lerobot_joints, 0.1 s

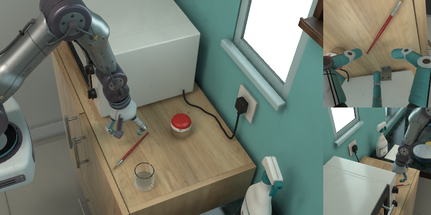R joints -4 42 123 3 -119, 421 24 82, 21 1 -98, -53 84 -10, 55, tips 0 -35 116, 29 17 115, -29 17 115. Torso joints 665. Camera 135 -741 1030, 31 62 -72, 91 -41 4
{"j1.pos": -3.6, "j2.pos": 42.0, "j3.pos": 122.5, "j4.pos": 3.4, "j5.pos": -118.8, "grip.pos": 46, "thumb_x.pos": 0.0, "thumb_y.pos": -34.9, "thumb_z.pos": 115.9, "index_x.pos": 29.1, "index_y.pos": 16.8, "index_z.pos": 115.1, "middle_x.pos": -29.1, "middle_y.pos": 16.8, "middle_z.pos": 115.1, "t1.pos": 664.9}

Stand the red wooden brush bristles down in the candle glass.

{"j1.pos": -3.5, "j2.pos": 46.8, "j3.pos": 114.2, "j4.pos": 10.9, "j5.pos": -118.9, "grip.pos": 41, "thumb_x.pos": 0.0, "thumb_y.pos": -31.5, "thumb_z.pos": 113.5, "index_x.pos": 25.5, "index_y.pos": 14.7, "index_z.pos": 111.6, "middle_x.pos": -25.5, "middle_y.pos": 14.7, "middle_z.pos": 111.6, "t1.pos": 664.9}
